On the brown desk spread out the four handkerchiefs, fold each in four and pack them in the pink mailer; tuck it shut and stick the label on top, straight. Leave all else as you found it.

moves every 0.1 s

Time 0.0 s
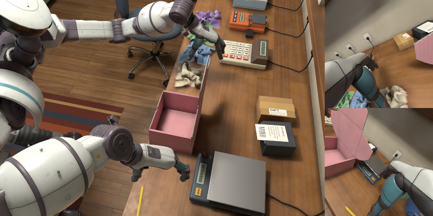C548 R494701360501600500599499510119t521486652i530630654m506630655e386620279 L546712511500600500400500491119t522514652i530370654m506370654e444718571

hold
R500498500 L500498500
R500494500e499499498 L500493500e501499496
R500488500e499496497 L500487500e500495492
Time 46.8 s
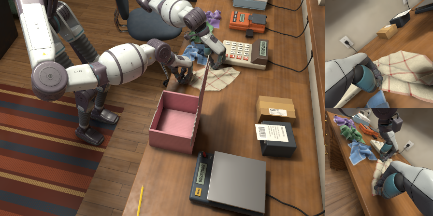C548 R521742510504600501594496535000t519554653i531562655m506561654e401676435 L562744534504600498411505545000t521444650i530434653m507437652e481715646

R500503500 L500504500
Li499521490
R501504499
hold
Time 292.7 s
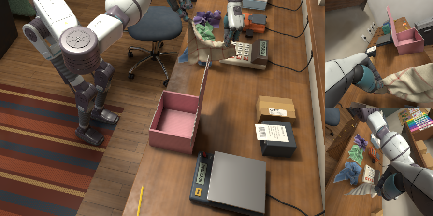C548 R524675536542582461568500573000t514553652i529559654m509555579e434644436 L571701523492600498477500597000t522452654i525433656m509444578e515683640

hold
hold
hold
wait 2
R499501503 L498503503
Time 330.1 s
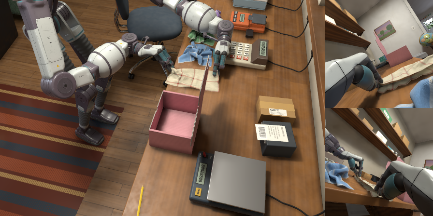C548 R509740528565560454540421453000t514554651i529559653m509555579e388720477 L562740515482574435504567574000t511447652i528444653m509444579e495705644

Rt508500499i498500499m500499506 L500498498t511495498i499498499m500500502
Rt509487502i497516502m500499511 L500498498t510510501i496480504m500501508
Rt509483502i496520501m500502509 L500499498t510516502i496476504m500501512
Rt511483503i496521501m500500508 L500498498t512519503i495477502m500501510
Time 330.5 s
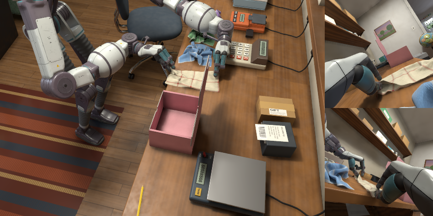C548 R509740528565560454540421453004t520540653i524575655m509556589e388720477 L562740514482574435504567574002t520458653i525424656m509446589e495705643

Rt503492501i498510500 L500498498t504510501i497491499m500500506
Rt500498500i499502500m500499502 L500498498t501503500i499499499
Rt499501500i500499501 L500499498t499499500
L500499498i500502500
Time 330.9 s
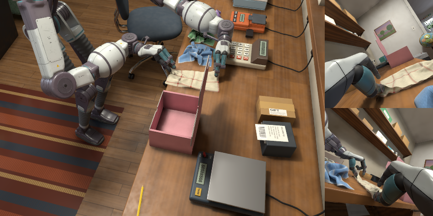C548 R509740528565560454540421453011t522536653i523580655m509554593e388720477 L562739513482574435504567574010t522463654i523421655m509446593e496704643

Ri500499500
hold
hold
R497500502t500499500i500501500 L502500505t500502500i500498500
R494500504 L504499511
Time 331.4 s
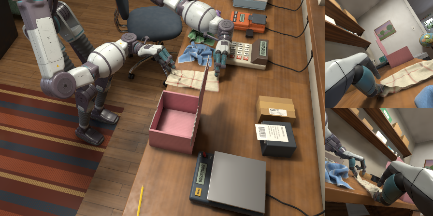C548 R509740528565560454540421453010t522536653i523580655m509554593e388720477 L563739514482574435504567574010t522464654i523421655m509446593e496704643

R488500507 L507497520
R485499508 L508496525e501495516
R489500506 L506497518e506490517
R496500502 L502498506499500500500e510487514
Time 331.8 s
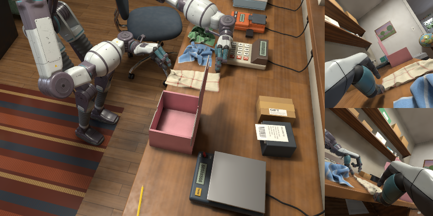C548 R504739531565560454540421453011t522536653i523580655m509554593e385721478 L565737522482573435504567574011t522465654i523420655m509446593e497702649

Le512485512
Le512485510
Rt500499500i500501500 L500498501500499500500i500499500e510486511
R493500499500496499500t500496500i500504500 L499491508500495500500t500504500i499496500e499494522
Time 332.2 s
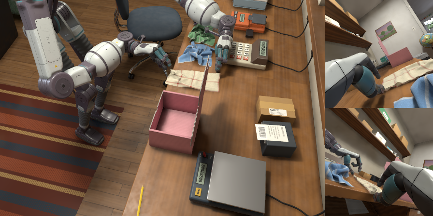C548 R504739531566560455540421453012t522535653i523581655m509554593e385721478 L565737522483573434503567574012t522465654i523419655m509446593e501696654

R486499497500490499500t500493500i499507500 L497480516500489501500t500507500i499493500e489498537
R482499492500486499500 L491471518500485501500e484495549
R484498488500485498500 L485464516499484501500e485489552
R487500486500486499500 L479472512498484501500e484489547
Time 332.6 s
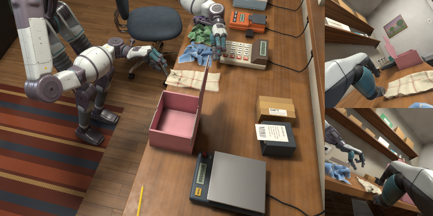C548 R497739528574559468547420462021t521529653i522587655m509554593e377714465 L562725529496573432486567573022t521471654i522413655m509446593e497693672

R490501485500487499500 L475483508497484502500
R492502484500488499500 L470489507496484502500
R493504483500489499500e488475470 L464492508496485501500
R493503483501490498500e490474472 L458492508495485501500
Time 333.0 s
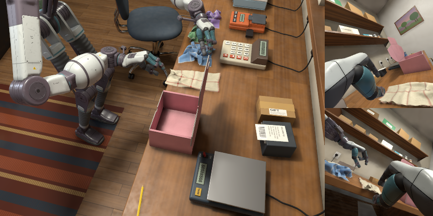C548 R494740522580557481551419470021t521529653i522587655m509554593e370704452 L549720533510570430468570565022t521472654i522413655m509446593e492687689

R493503483501490498500 L455493508495484501500e502468531
R495504484500489499500 L455495509495484502500e500476523
R496505486500489499500 L455500509496484502500e492493515
R498502489500491499500 L456502506496485501500
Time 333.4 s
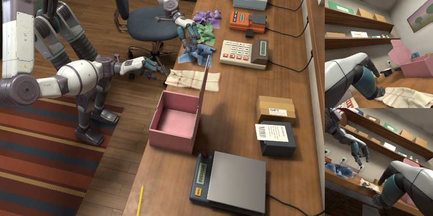C548 R492741516583556493553418478021t521529653i522587655m509554593e366693442 L530718537525566429453572550022t521472654i522413655m509446593e491677700

R499502492500493499500 L457505504495485499500
R500502494501494500500 L456511499495486498500
R502501494501495500500 L455517495495486497500
R503501494500496500500 L457522490495485496500
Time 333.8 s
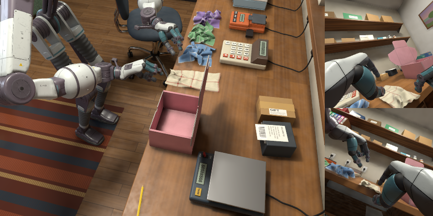C548 R492742514583555500554418482021t521529653i522587655m509554593e364688438 L512723537541560432446576534022t521472654i522413655m509446593e480689699

R503501495500496500500 L461525488495485496500
R503501496500496500500 L469528488495487497500
R503501496500497500500 L478531489496488497500
R502501497 L486534490497490497500
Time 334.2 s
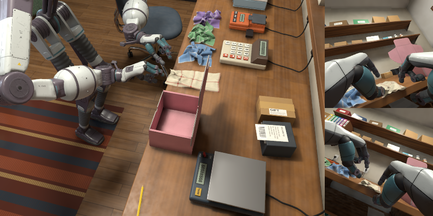C548 R494742513583555504555418485021t521529653i522587655m509554593e364686436 L501734533556554437444581519022t521472654i522413655m509446593e465708688

R502500498 L491533492498493497500e481522478
L495526495499496498500e490513485
L498517497500497499500e494508490
L499508498
